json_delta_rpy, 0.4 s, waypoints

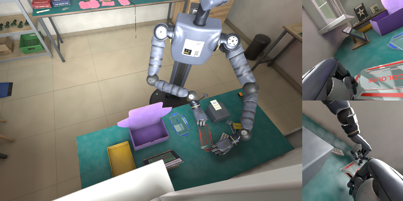R 495 176 800, 29 28 -92, 78 48 39, 0, tips 21 44 80, 17 48 125, 6 44 74, -10 41 66, -22 39 60. L 653 234 791, 11 -37 -92, -65 68 -35, 0, tips 22 -44 81, 17 -49 125, 6 -44 74, -10 -40 66, -22 -39 60. Base. Camera 1010 -158 1784, -54 -5 -84, -18 98 6

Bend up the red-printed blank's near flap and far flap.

{"right": {"position": {"x": 12.5, "y": 0.5, "z": -6.0}, "rotation": {"roll": -4.3, "pitch": 0.8, "yaw": 0.4}, "thumb": {"thumb_x": 0.4, "thumb_y": 0.2, "thumb_z": 0.2}, "index": {"index_x": -0.2, "index_y": 0.0, "index_z": 0.3}, "middle": {"middle_x": 0.0, "middle_y": -0.2, "middle_z": 0.3}, "ring": {"ring_x": 0.0, "ring_y": 0.0, "ring_z": -0.1}, "little": {"little_x": -0.3, "little_y": 0.3, "little_z": -0.6}}, "left": {"position": {"x": 0.4, "y": 0.4, "z": -13.9}, "rotation": {"roll": 0.7, "pitch": 0.7, "yaw": -0.1}, "thumb": {"thumb_x": 0.0, "thumb_y": -0.2, "thumb_z": 0.0}, "index": {"index_x": -2.0, "index_y": -10.0, "index_z": 2.0}, "middle": {"middle_x": 0.0, "middle_y": 0.0, "middle_z": -0.1}, "ring": {"ring_x": 0.0, "ring_y": -0.2, "ring_z": 0.4}, "little": {"little_x": -0.4, "little_y": -0.3, "little_z": -0.6}}}
